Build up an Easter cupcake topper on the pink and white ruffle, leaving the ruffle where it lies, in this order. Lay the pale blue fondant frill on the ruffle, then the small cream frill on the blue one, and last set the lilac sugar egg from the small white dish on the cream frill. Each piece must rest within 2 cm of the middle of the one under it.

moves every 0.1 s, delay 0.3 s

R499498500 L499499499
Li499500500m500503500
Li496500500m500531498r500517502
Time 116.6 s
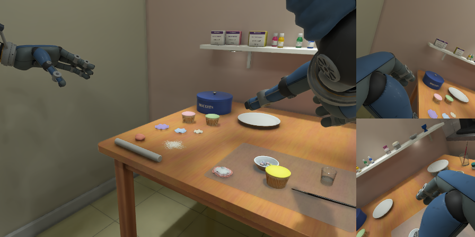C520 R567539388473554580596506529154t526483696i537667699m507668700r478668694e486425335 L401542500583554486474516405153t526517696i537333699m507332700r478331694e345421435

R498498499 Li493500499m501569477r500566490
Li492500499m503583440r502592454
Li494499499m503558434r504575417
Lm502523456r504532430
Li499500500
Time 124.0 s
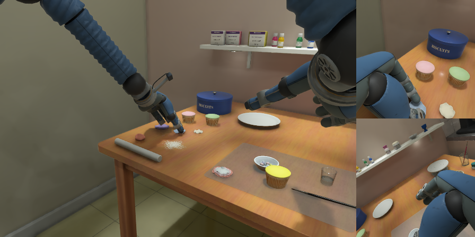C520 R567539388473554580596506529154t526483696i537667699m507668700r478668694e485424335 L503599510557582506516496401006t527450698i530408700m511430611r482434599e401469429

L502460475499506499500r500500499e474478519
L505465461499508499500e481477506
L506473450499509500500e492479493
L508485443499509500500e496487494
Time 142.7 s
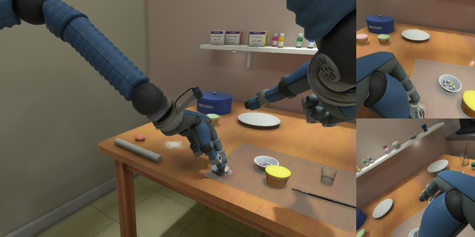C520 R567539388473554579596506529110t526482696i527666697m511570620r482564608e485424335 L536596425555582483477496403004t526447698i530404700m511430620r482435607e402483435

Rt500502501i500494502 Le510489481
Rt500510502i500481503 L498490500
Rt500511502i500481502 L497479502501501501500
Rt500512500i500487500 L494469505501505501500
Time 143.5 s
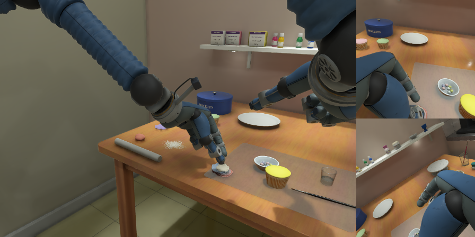C520 R567539388473554580596506529082t527499698i527643700m511570620r482564607e485424335 L535587427554582481471497404004t526447698i530404700m511430620r482435607e400471432

Rt500510500i500488500 L470479534501520502500
R497504505497501496500t500510500i500488500 L468486536502520502500
R496513512494503492500t500510500i500488500 L467492537502520502500
R493521520491505488500t500510500i501488500 L468496537502519502500
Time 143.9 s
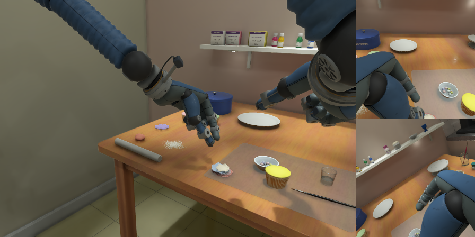C520 R567539388473554580596506529060t527512698i527627700m511570620r482564607e485424335 L527577436545584471448498414004t526447698i530404700m511430620r482435607e387461442

R492525523489506486500t500510500i501488500 L470498537502518501500
R491528525488506485500t500510500i501487500e464527558 L471498535502518501500e519481467
R491530525488506485500t500511500i501487500e460532559 L470499536503518501500e520490473
R490531527488506484500t499513500i501488500e462530551 L468501536503518503500e517502485
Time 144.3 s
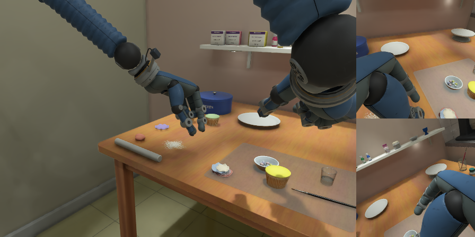C520 R566546393484564575597496524040t527525698i528612700m511570620r482564607e478427346 L515576450535586462428499431004t526447698i530404700m511430620r482435607e379454445

R490531527487507484500t500514500i501494500e465527542 L469502535503519503500e511514500
R489532528487507483500t500513500i501496500e465528538 L469502535503519503500e508521508
R489533528487506484500t500512500i500498500e463534539 L469503535503519503500e505527514
R489533527487506484500t500501499i500497499r500500499e462539539 L470502535503518502500e503531518
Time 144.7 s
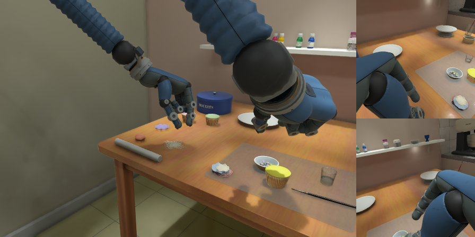C520 R565558403504577564596480518017t526541698i529597700m511570620r482564607e463437365 L504576463523587457413499451004t526447698i530404700m511430620r482435607e382452440

R491531527488506484500t500504498i500493498m500500497r500501497e471535531 L472502534503518502500e503535520
R491530526489506485500t500501500i500499500m499500500r500501500e484527520 L474501531503517501500e503537521
R491529524489505486500t500507499i500496499m500500498r500500499e497521513 L477501528502515502500
R492524519491504489500t501511498i501492498m500500495r500500495e504516509 L481501521501512501500
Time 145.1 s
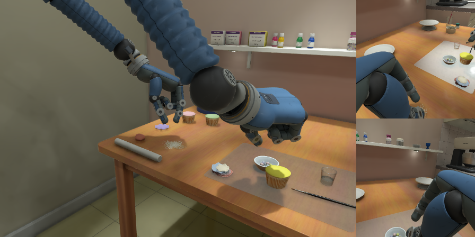C520 R563571412525583549592463516006t527549697i530593699m511570619r481565606e449448378 L493577477510589456403498474004t526447698i530404700m511430620r482435607e382460446

R494513511t500500501i500504501m500500501r500499501e505511506 L489500512501507501500
R497504503498501498500t500498501i500504501e507506502
Ri499508502r500500504e508502500
L499498498
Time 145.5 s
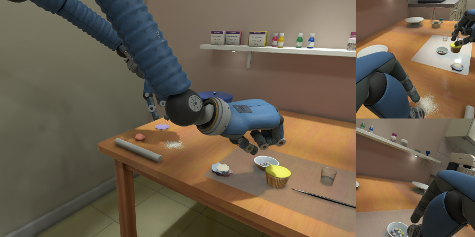C520 R562581419540584537586452515000t527558696i530588698m511570616r482565603e447454381 L485578486501590457400497491004t526447698i530403700m511430620r482435607e381468451

hold
hold
hold
R498497499
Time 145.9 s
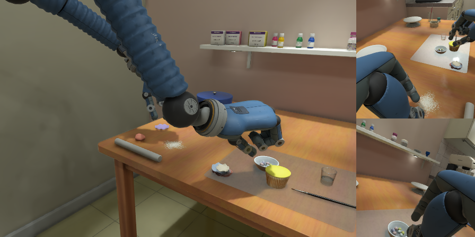C520 R562581419540584537586452515002t527555697i530595700m511570619r482565607e448453381 L485578486501591458400497491004t526447698i530403700m511430620r482435607e381468451

R498496499 L500498498
hold
hold
hold
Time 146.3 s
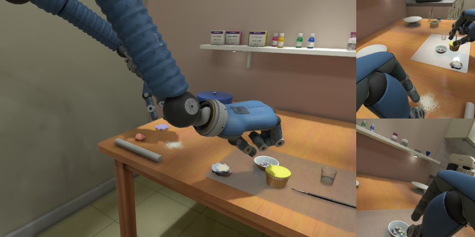C520 R562580419540584537586452515002t527555697i529595700m511570619r482565607e448453381 L485579486501591458400497491004t526447698i530403700m511430620r482435607e381468451

R500507505e513509502
R501516511e523512501
R503526515e535517500
R506528515e543519498
R506527512e545518496
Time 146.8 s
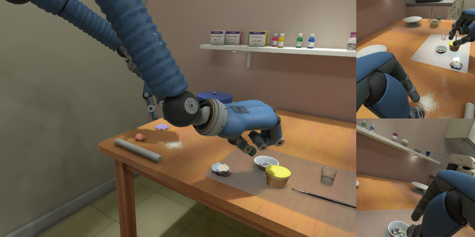C520 R562582420540584537586452516002t527555697i529595700m511570619r482565607e451454381 L485579485501591458400497491004t526447698i530403700m511430620r482435607e382468451

R506522508e542517494
R505517504e535515494
R505512502e528513495
hold
